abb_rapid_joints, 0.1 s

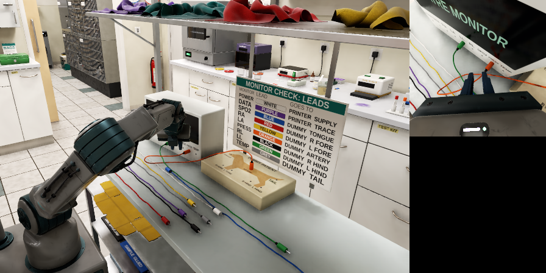R joints 75 47 100 116 -40 45 -12, 531 50 946, 37 44 -82, 76 -65 0, 19. Torso joints 354. Base. Camera -20 -827 1437, 56 72 -40, 79 -61 1
MoveAbsJ [75.2,47.3,100.3,116.1,-40.0,44.9,-12.4], vmax, fine, tool0;
g_MoveTo 18.7;
Set_torso [354.0];
Set_base [0.0,0.0,0.0];

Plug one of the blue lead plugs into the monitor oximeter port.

MoveAbsJ [75.3,53.2,103.0,116.3,-39.6,50.9,-21.1], vmax, fine, tool0;
